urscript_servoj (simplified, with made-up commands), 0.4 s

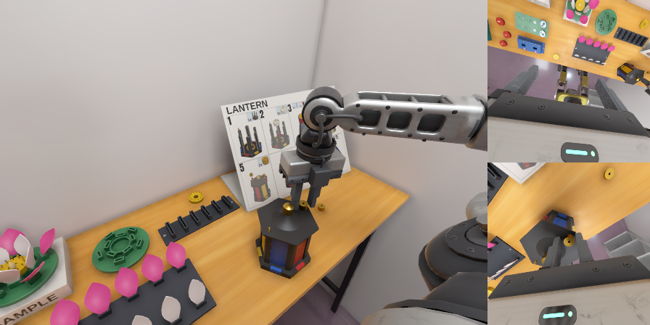R joints 47 94 -48 125 -88 87 -122, 311 -385 133, 1 1 -100, -45 -89 -1, 28. L joints 153 21 -123 73 -35 106 -138, 400 140 469, 0 0 -100, 0 -100 0, 110. Torso joints 364. Base. Camera 109 -56 476, 65 -52 -55, -63 -78 0
right: servoj([0.8140, 1.6456, -0.8299, 2.1775, -1.5355, 1.5211, -2.1208])
right: rq_move(191)
left: servoj([2.6682, 0.3691, -2.1413, 1.2699, -0.6164, 1.8420, -2.4105])
left: rq_move(0)
set_torso([0.364])
set_base([0.000, 0.000, 0.0000])

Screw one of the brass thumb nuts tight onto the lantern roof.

right: servoj([0.8020, 1.6420, -0.8171, 2.1771, -1.5357, 1.5287, -2.5896])
set_base([0.000, 0.000, -0.0001])
